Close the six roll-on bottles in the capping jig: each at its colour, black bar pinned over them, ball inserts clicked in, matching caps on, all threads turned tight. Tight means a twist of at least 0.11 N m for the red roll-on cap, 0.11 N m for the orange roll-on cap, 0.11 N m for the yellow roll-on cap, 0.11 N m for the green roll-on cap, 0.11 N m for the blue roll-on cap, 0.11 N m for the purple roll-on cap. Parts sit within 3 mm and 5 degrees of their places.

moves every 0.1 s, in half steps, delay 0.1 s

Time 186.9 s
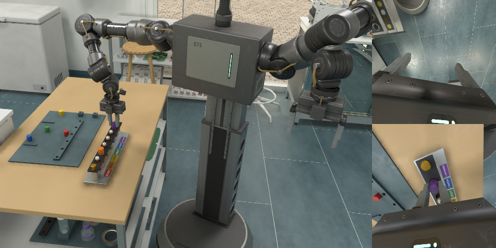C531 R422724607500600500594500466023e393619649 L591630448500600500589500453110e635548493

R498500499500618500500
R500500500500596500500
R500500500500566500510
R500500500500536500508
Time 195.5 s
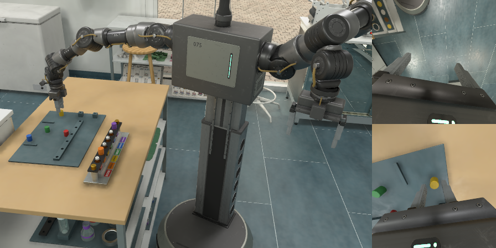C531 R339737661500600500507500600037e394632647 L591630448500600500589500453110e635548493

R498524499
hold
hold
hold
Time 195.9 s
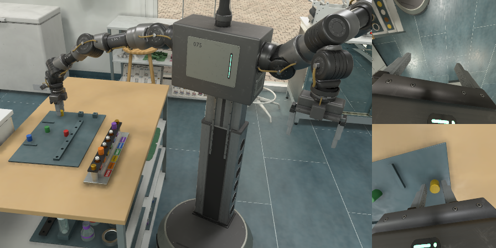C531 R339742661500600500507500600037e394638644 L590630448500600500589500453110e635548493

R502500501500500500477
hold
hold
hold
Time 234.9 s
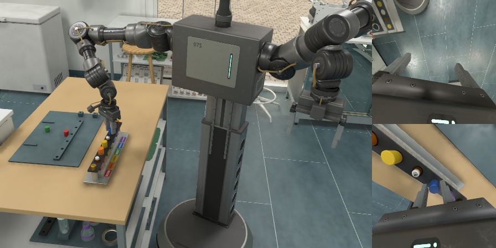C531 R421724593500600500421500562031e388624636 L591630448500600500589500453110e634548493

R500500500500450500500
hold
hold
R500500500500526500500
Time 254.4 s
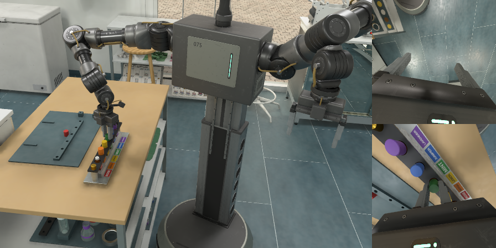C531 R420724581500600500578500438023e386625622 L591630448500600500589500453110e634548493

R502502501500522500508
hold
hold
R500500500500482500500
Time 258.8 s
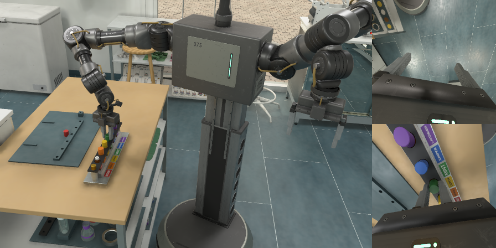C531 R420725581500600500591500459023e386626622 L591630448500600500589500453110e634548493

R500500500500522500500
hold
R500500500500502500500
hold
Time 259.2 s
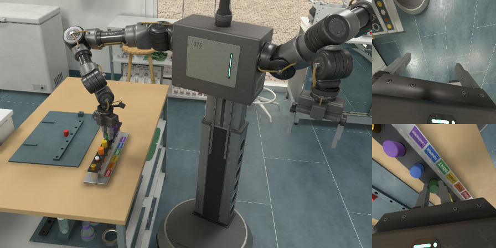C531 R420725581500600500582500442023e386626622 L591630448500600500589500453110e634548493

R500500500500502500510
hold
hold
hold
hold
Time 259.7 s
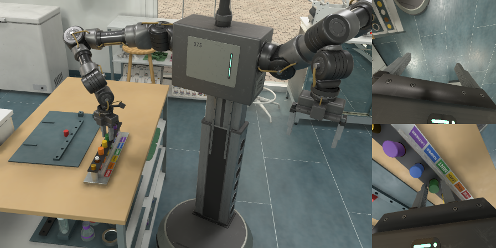C531 R420725581500600500581500442033e386626622 L591630448500600500589500453110e634548493

R500484500
R499464502500498500500e499478506
R485460509500484500500
R464472520500466500504
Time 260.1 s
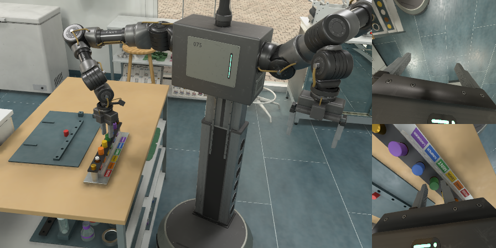C531 R419720581500600500582500443033e386624623 L591630448500600500589500453110e634548493

R438492532500442500500
R419510544500420500500
R413520550500404500500
R412522547500394500500
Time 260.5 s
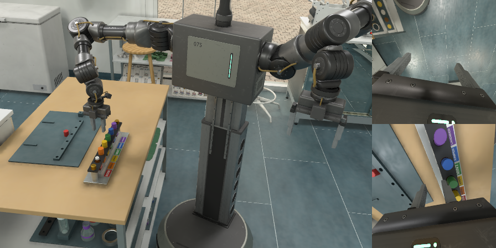C531 R406720588500600500599500484037e388620636 L591630448500600500589500453110e635548493

R417522543499392502500
R420522542499392502500
R420522542499392502500
R419522544499392502500
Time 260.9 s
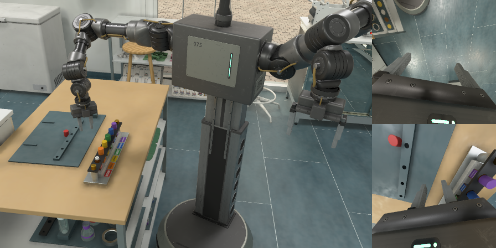C531 R389724597501600500583500556037e391618645 L591630448500600500589500453110e635548493

R416522545499392502500
R414524548501392503500
R413526545501400503500
R420530542500412500500
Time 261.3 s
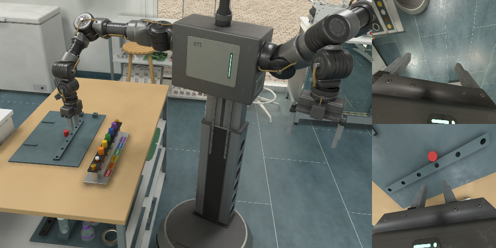C531 R372729606500600500523500597037e392618648 L591630448500600500589500453110e635548493

R437530534500432500500
R461528521499456502500
R482520510501478503500
R493508503
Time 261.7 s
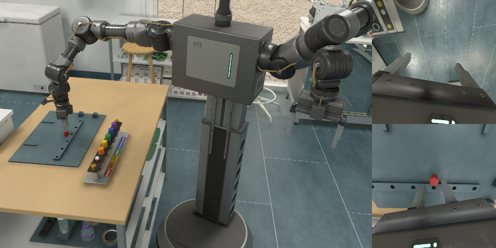C531 R361735612501600499481501598037e391620644 L590630448500600500589500453110e635548493

hold
hold
hold
R500514500
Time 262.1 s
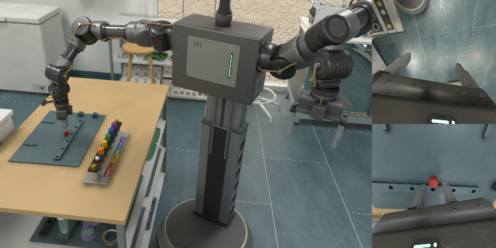C531 R361736613500600500479500598037e390621643 L591630448500600500589500453110e634548493

R500526500
R501530498
R501524498
hold
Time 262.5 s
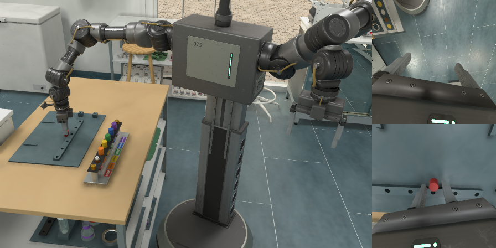C531 R361740612500600500479500598037e390623641 L591630448500600500589500453110e634548493

R500504500
hold
R500500500500500500477
hold
hold
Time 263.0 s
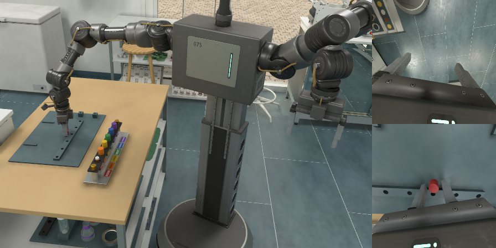C531 R361741613500600500480500598035e390624640 L591630448500600500589500453110e634548493

hold
hold
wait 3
R500490500
R504480498500496500500
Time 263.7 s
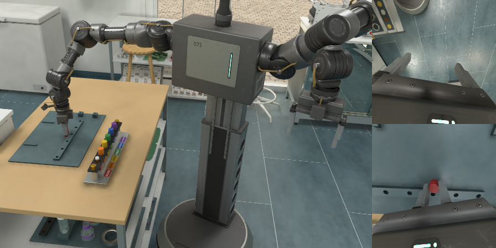C531 R361741612500600500480500598023e390624640 L591630448500600500589500453110e634548493

R512462484500478500500
R526448469500454500500
R544448443500428500500
R561460423501408498500
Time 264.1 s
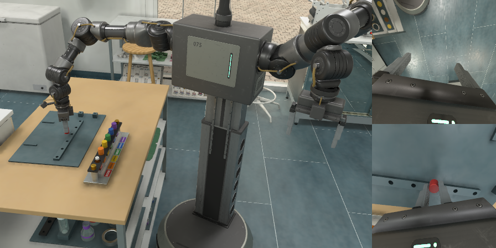C531 R363735609500600500465500594023e390621643 L590630448500600500589500453110e634548493

R567472414501398498500
R566478416501394498500
R563480421498394499500
R560480424498394499500
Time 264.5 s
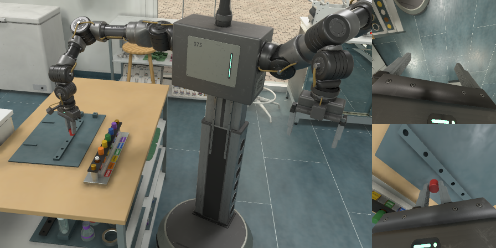C531 R376728593500600500413500550023e389620640 L591630448500600500589500453110e634548493

R557482430500396500500e486502449
R557482430501394498500e486500439
R557482427501394498500
R558482425500392500500
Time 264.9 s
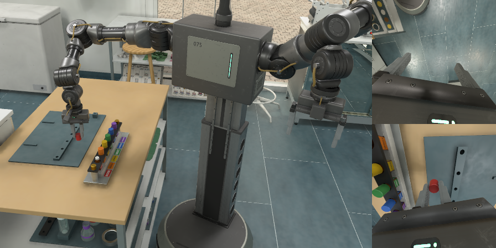C531 R387724579500600500403500477023e387621630 L591630448500600500589500453110e634548493

R558482425500394500500
R560480424500394500500
R564478419500394500500
R566478416500396500500e503494396
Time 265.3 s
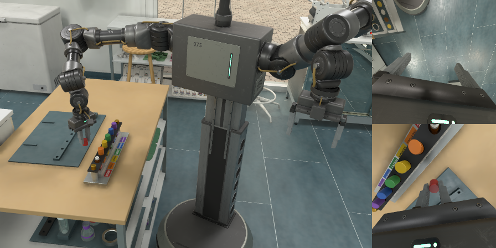C531 R399720563500600500445500416023e385622615 L591630448500600500589500453110e634548493

R565482418500408500500
R559486426500424500500
R545498446501446498500
R528506466501468498500
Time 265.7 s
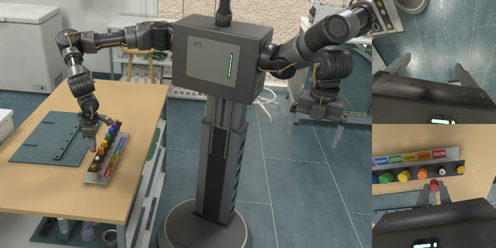C531 R412716547500600500508500400023e386622595 L591630448500600500589500453110e634548493

R512508484500486500500
hold
hold
hold
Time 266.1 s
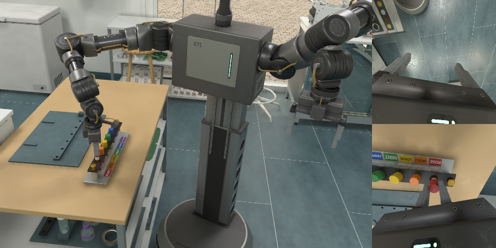C531 R416717542500600500523500403023e387623588 L591630448500600500589500453110e634548493

hold
hold
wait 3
R500502500
R500506500
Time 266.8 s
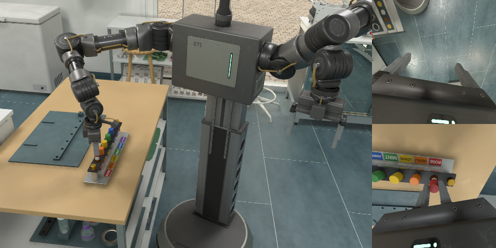C531 R416717542500600500522500403023e387623588 L591630448500600500589500453110e634548493

R500516500
R500522500
R502524501
R502522501
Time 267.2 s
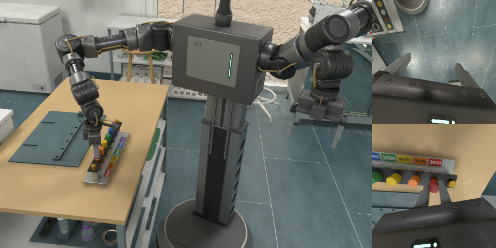C531 R416721542500600500522500402023e388624588 L591630448500600500589500453110e635548493

R500514500
hold
R500502500
hold
hold
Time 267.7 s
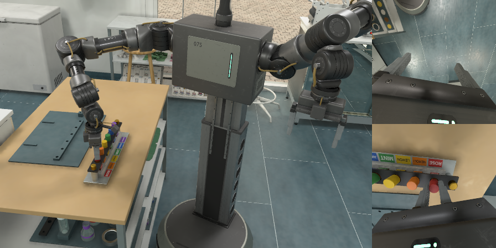C531 R416723542500600500522500403023e388626588 L591630448500600500589500453110e635548493

R500502500500548500500
R501502498500598500500
R501502498500624500500e501510503
R500502500500626500500
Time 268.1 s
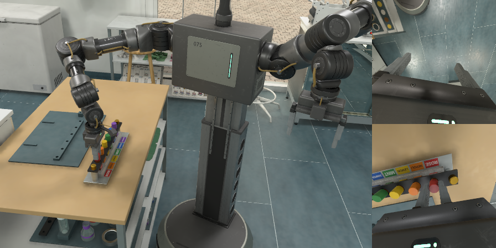C531 R416723542500600501480501402023e388627588 L591630448500600500589500453110e635548493

R500502500498628499500
R500502500498628499500
R500502500500626500500e501506503
R498502499500626500500
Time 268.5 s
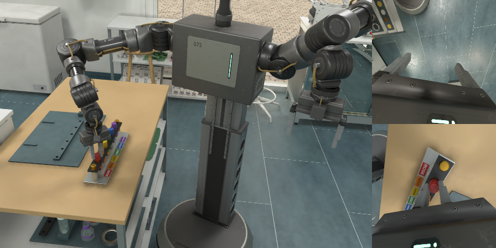C531 R416723542500600500411500454023e388629589 L591630448500600500589500453110e634548493

R500502500500628500500
R500502500500626500500
R499502502500626500500
R499502502500628500500e499494497
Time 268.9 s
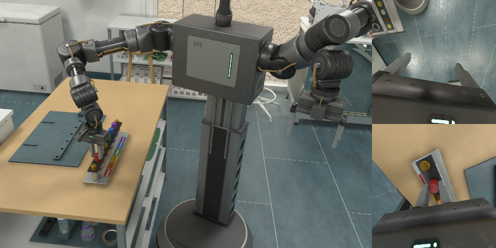C531 R416723542500600500408500540023e388631590 L591630448500600500589500453110e635548493

R499502502500626500500
R499502502500626500500e499494497
R499502502500626500500
R499502502500626500500
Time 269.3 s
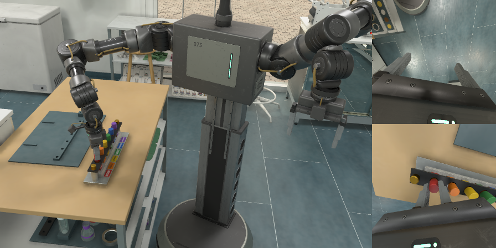C531 R415723542500600499473500596023e388630590 L591630448500600500589500453110e634548493

R499502502500626500500e501502498
R501502503500626500500e500494496
R502502501500626500500
R502502501500626500500
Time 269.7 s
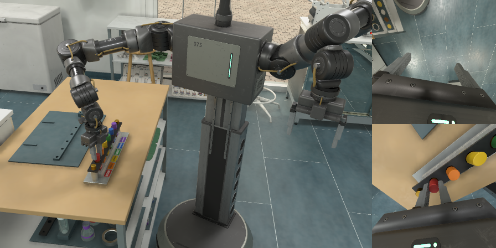C531 R416723542500600499557501582023e388630590 L591630448500600500589500453110e634548493

R502502501501628498500e502510501
R502502501501626498500e499490494
R502502501500626500500
R502502501500626500500
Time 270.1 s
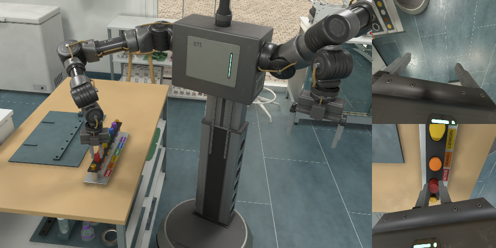C531 R416723542500600500600500507023e388631590 L591630448500600500589500453110e635548493

R502502501500626500500e501508503
R502502501499616497500
R500502500499578497500
hold
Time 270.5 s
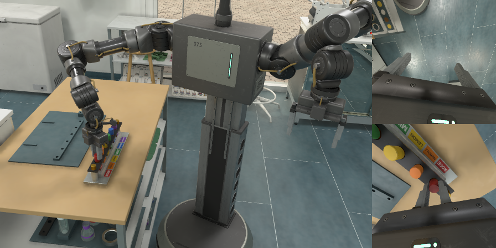C531 R416723542500600500572500431023e388631590 L591630448500600500589500453110e634548493

R502502501500506500500
hold
hold
hold
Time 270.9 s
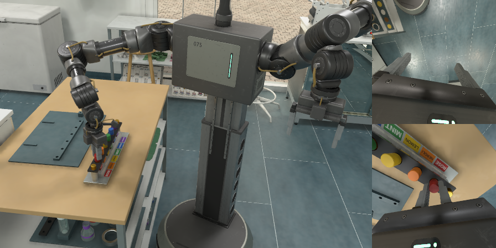C531 R416723542499600500567500426023e388632590 L591630448500600500589500453110e634548493

R500500500500500500500
hold
hold
hold
R500500500500500500510
R500500500500500500508
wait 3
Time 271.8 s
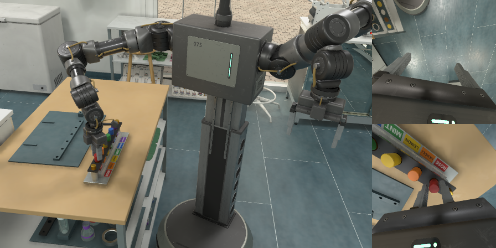C531 R416723542499600500567500426031e388632590 L591630448500600500589500453110e635548493

hold
R500500500500480500500
R500500500500436500500
R500502500500398500500
R500502500500382500500
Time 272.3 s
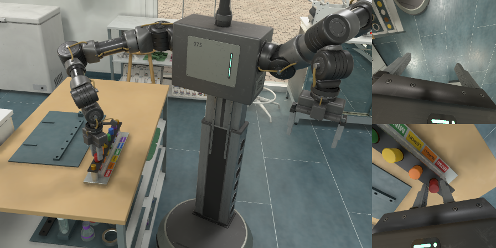C531 R416724542500600500579500439031e388632590 L591630448500600500589500453110e634548493

R500500500500380500500e499488494
R500498500500378500500
R500498500500378500500
R499500502502380501500
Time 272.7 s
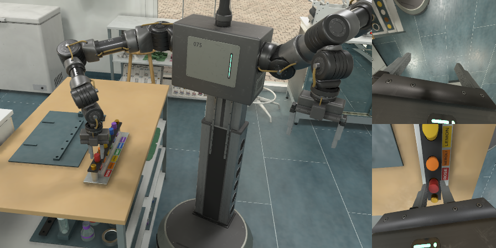C531 R416724542500600500598500519031e388630590 L591630448500600500589500453110e634548493

R499500502502380501500e500488493
R500500500500378500500
R501500498500378500500
R500500500500378500500
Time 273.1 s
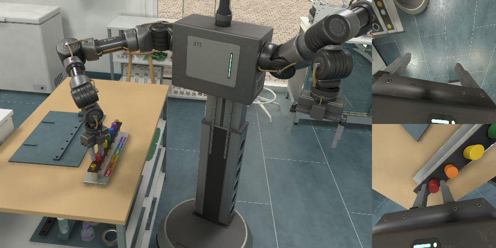C531 R416724542500600500551500586031e388628589 L591630448500600500589500453110e634548493

R500500500500378500500e499486494
R500500500500378500500
R501500498500378500500
R500500500500380500500
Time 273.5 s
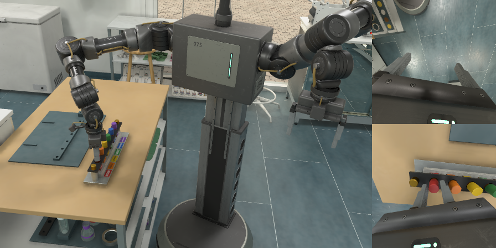C531 R416724542500600500467500594031e388626588 L591630448500600500589500453110e635548493

R500500500500396500483
R500498500500440500500e499492497
hold
R500500500500498500500
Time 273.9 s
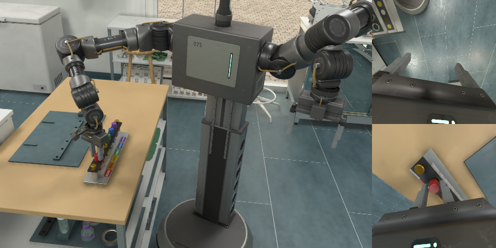C531 R416724542500600500415500553026e388625587 L591630448500600500589500453110e635548493

hold
hold
R500500500500518500500
R499500502500560500500
R500502500498596499500
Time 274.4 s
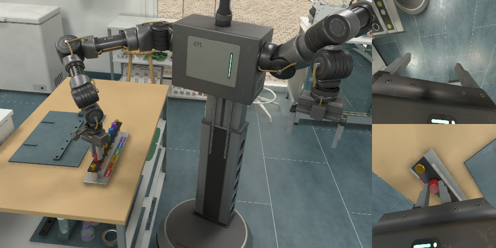C531 R416724542500600500417500555023e388625587 L591630448500600500589500453110e634548493

R500502500500614500500e500506504
R500502500500618500500
R500502500500616500500
R500502500500618500500
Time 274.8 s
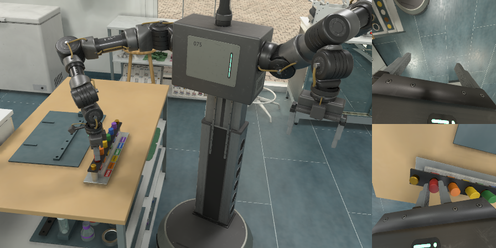C531 R416724542500600500475500597023e388626588 L591630448500600500589500453110e635548493

R500502500500616500500e501510503
R500502500500618500500
R500502500500618500500
R500502500500618500500e501508503
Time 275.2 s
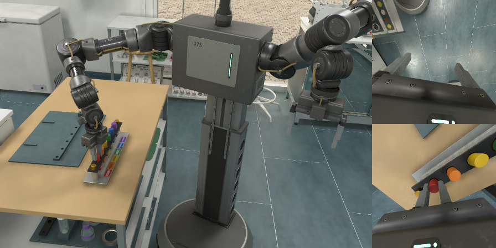C531 R416724542500600500554500584023e388629589 L591630448500600500589500453110e634548493

R500502500500618500500
R500502500500616500500
R500502500500616500500
R500502500498618499500e501504503
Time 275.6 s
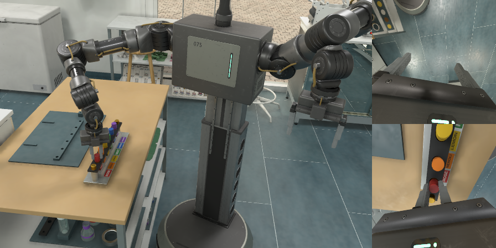C531 R416724542499600500598501518023e388631589 L591630448500600500589500453110e635548493

R500502500498618499500
R500502500500606500500
R500502500500580500500
R500502500500550500510
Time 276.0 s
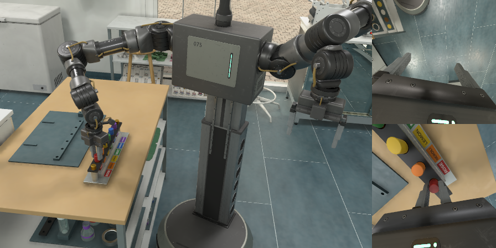C531 R416724542500600500581500441023e388632590 L591630448500600500589500453110e635548493

R500502500500522500508
R500502500500506500500
hold
R500500500500482500500
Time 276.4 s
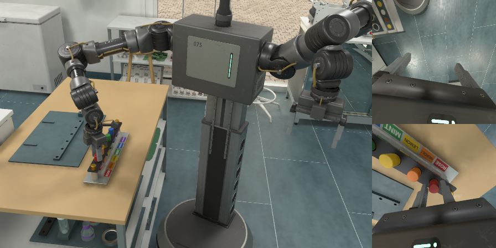C531 R416724542500600500566501425031e389633590 L591630448500600500589500453110e635548493

R500498500500440500500
R500498500500402500500
R500500500500386500500e498486496
R500500500500382500500
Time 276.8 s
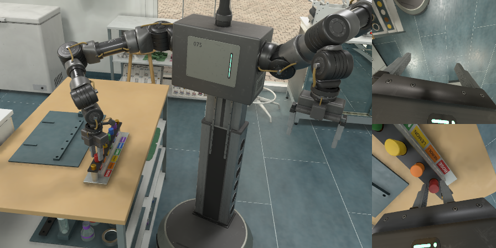C531 R416724542500600500588501453031e388632590 L591630448500600500589500453110e635548493

R500500500500380500500
R500500500500380500500
R500500500500382500500
R500498500500384500500e499486494
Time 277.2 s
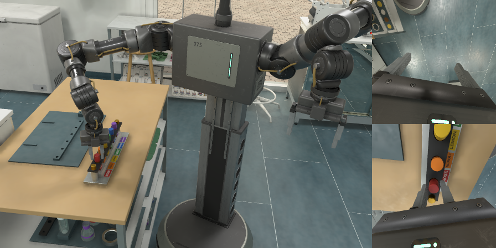C531 R416724542500600500594500535031e388630589 L591630448500600500589500453110e635548493

R500500500500382500500
R500500500500382500500
R500500500500382500500
R500498500500382500500e499486494
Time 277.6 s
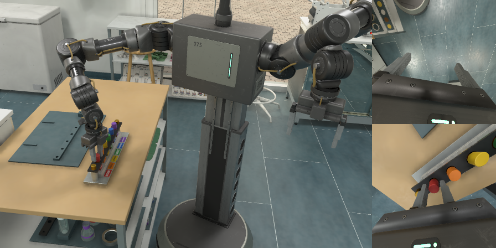C531 R416724542500600500538500593031e388628589 L591630448500600500589500453110e635548493

R500500500500382500500
R500500500500382500500
R502500501500382500500
R502500501500382500500e500486493
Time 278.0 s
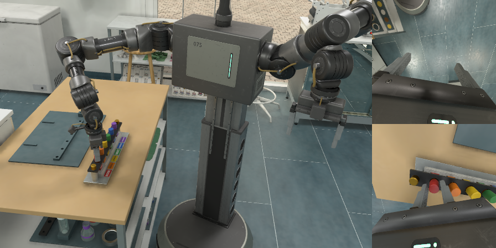C531 R416724542500600500457500590031e388626588 L591630448500600500589500453110e634548493

R500500500500382500500
R500498500500398500483
R500500500500442500500
hold
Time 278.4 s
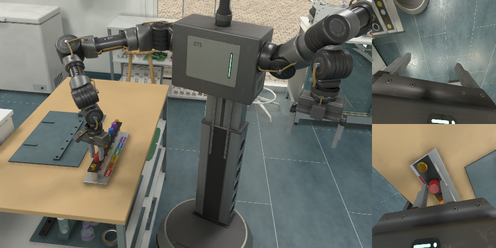C531 R416724542500600500405500532027e388624586 L591630448500600500589500453110e635548493

hold
R500500500500518500500
R500500500500562500500
R500500500500602500500
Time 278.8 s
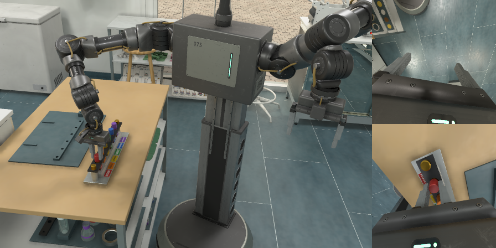C531 R416724542500600500404500528023e388624586 L591630448500600500589500453110e635548493

R500500500499620502500e498506508
R500502500499622502500
R500502500500622500500
R500502500500624500500
